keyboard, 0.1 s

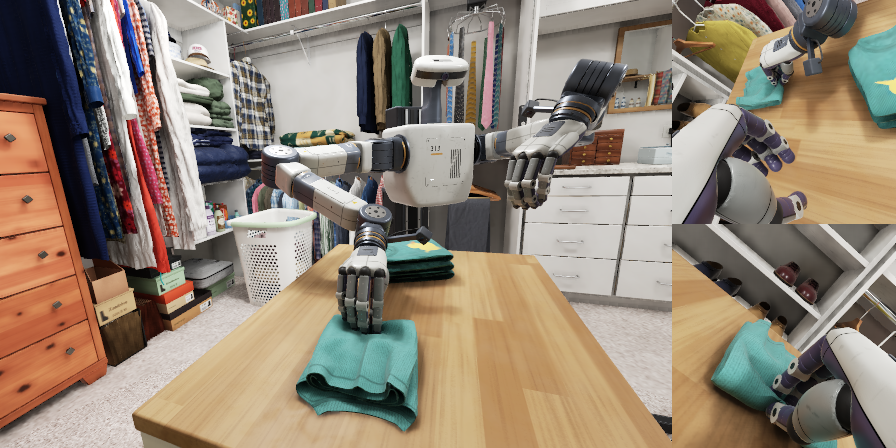R 44 263 427, -11 86 -49, -19 -50 -84, 0, tips 15 39 124, 22 53 126, 3 49 126, -13 48 122, -27 49 109. L 347 98 544, 0 100 0, 95 0 32, 28, tips 15 -26 124, 21 -69 126, 4 -69 125, -12 -68 121, -28 -71 109. Base. Camera 282, -1 22 98, 100 5 0

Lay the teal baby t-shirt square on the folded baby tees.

-
